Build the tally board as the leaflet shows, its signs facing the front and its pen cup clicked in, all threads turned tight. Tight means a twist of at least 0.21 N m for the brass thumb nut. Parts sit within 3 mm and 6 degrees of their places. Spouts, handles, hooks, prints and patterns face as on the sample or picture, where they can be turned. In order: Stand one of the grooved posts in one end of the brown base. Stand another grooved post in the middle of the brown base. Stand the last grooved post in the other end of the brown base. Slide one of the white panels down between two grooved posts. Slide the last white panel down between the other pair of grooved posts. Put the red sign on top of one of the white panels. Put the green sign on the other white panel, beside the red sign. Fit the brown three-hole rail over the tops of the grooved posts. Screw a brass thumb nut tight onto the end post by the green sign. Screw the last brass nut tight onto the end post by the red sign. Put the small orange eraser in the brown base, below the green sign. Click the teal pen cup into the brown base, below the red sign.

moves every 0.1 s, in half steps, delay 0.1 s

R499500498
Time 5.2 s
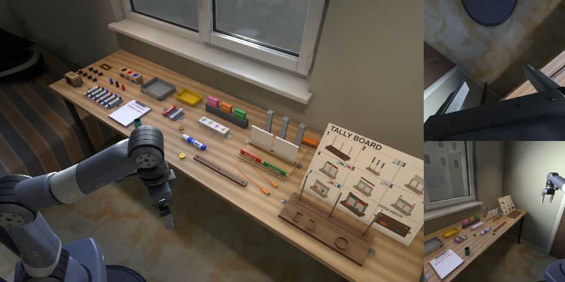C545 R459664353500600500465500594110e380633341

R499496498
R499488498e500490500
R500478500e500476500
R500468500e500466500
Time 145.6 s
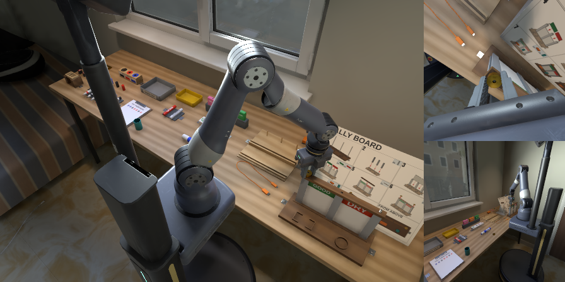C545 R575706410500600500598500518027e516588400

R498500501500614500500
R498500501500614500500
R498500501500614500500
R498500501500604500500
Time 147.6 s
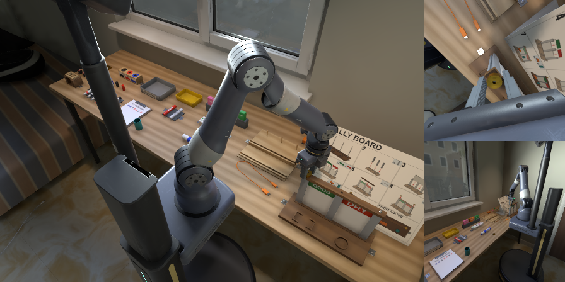C545 R575707410500600500580500561034e516588400

R500500500500388500500
R499500498500388500500
R499500498500388500500
R497498500500386500500
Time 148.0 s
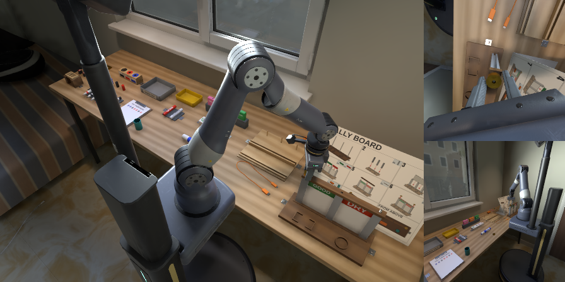C545 R575706410500600500507500600034e516588400

R498500501500386500500
R500500500500386500500
R500500500500388500500
R499498498499388498500
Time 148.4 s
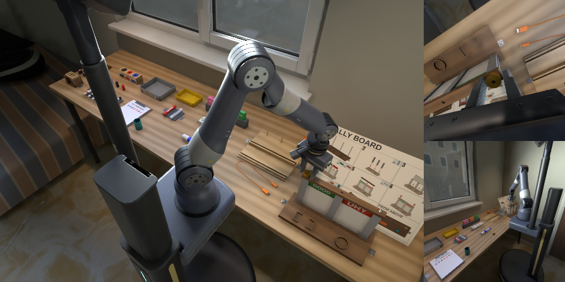C545 R575707410499600500429499570034e516588400

R500498500499386498500
R500500500500386500500
R500500500500388500500
R499500498500386500500
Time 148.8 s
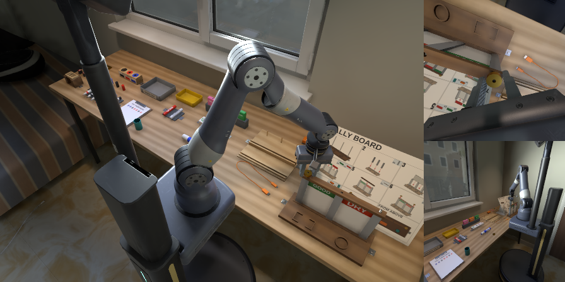C545 R575707410500600500400500492034e516588400

R497498500500390500500
R499500498500398500500
R500500500500416500500
R500500500500450500500
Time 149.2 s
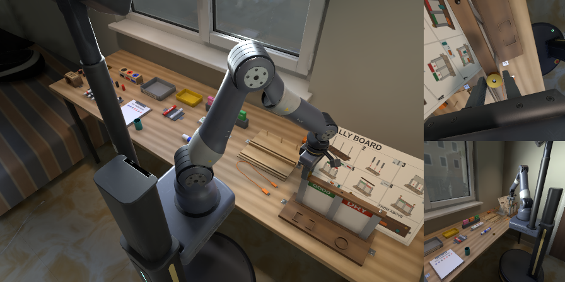C545 R575707410500600500435500424034e516588400

R500498500500482500500
hold
hold
R497500500500500500487
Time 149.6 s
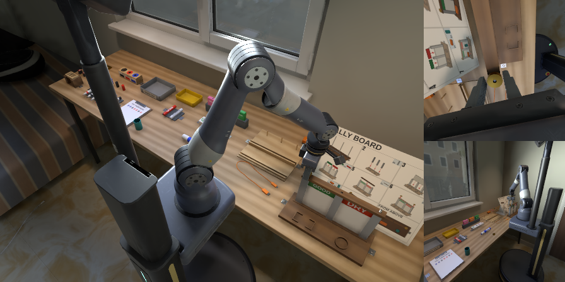C545 R575706410499600500447500415034e516588400

hold
hold
hold
R500500500500506500500
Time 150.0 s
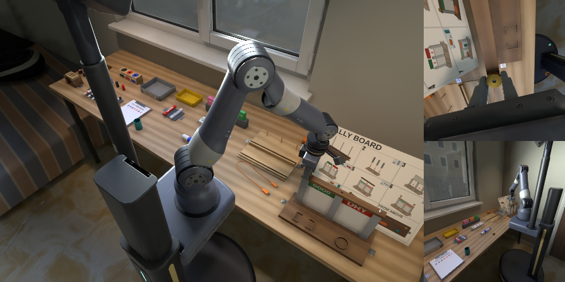C545 R575706410499600500447500415027e516588400

R500500500500534500492
R500500500500564500500
R500500500500588500500
R500500500500598500500
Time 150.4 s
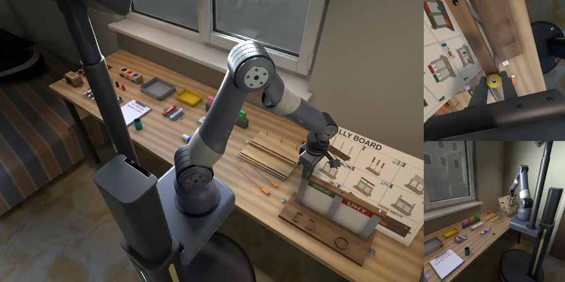C545 R575706410499600500423500437027e516588400

R500500500500606500500
R500500500500606500500
R500500500500606500500
R499500498500606500500
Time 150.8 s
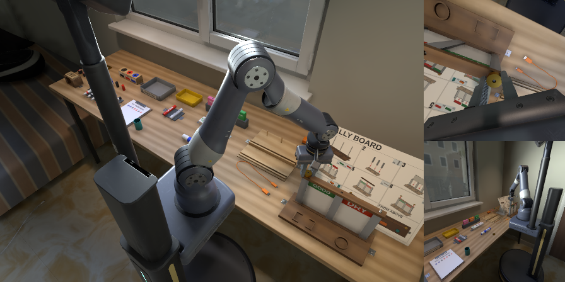C545 R575707410499600500401499510027e516588400

R497500500500606500500
R497500500500604500500
R497500500500606500500
R497500500500606500500
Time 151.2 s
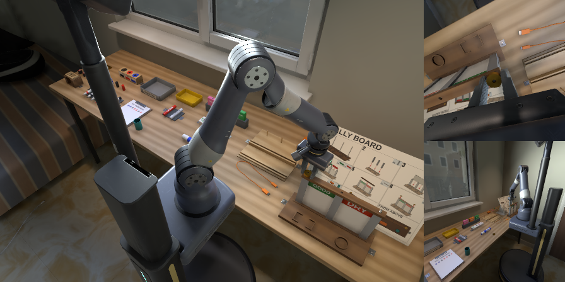C545 R575707410500600500438499578027e516588400

R497500500500606500500
R496500501500606500500
R496500501500606500500
R496500501500606500500
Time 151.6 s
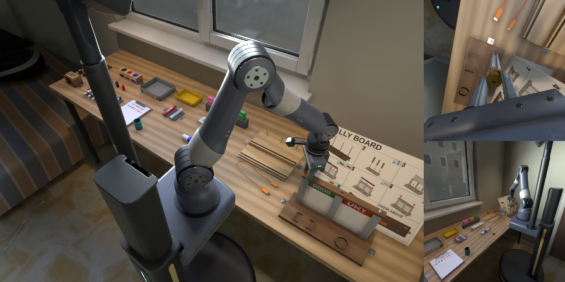C545 R576707410500600500513500599027e516588400

R497500502500604500500
R497500502501606502500
R497500502501596502500
R497500502500580500500
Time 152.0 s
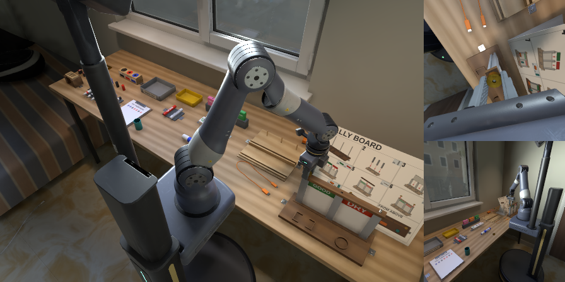C545 R575707410500600500579500562027e516588400

R497500502500558500500
R498500504501538502500
R498500501501528502500
R498500501500526500500
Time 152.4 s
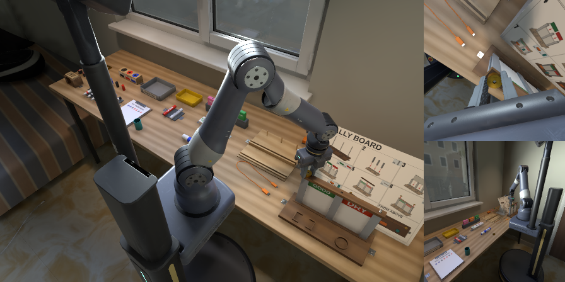C545 R575707410500600500596500529027e516588400

R500500500500518500500
R500500500500512500504
R499500498500510500500
R499500498500508500500
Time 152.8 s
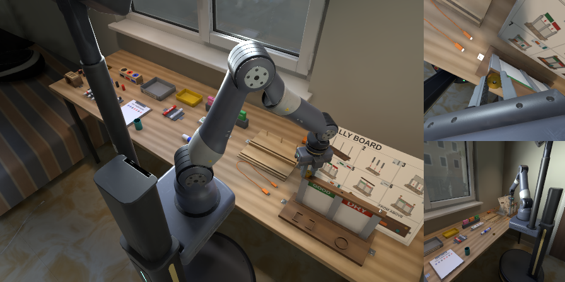C545 R575707410499600500599501513025e516588400

R500500500500508500500
R498500501500510500500
R498500501500516500500
R500500500500500500500
